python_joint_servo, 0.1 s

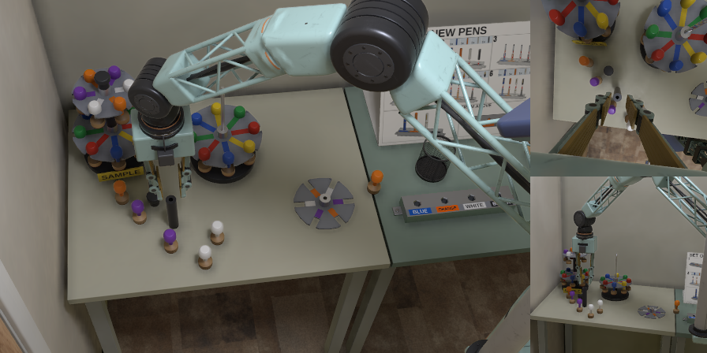R joints -60 49 83 -1 48 60, 484 775 941, 1 -1 -100, 1 -100 1, 38. Torso joints 142. Camera -424 761 2296, 55 -12 -82, -15 -99 5
arm.servo_j([-1.045, 0.859, 1.446, -0.015, 0.844, 1.045])
arm.gripper.move(0.038)
torso.move(0.142)

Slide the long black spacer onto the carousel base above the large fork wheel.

arm.servo_j([-1.044, 0.858, 1.450, -0.001, 0.832, 1.045])
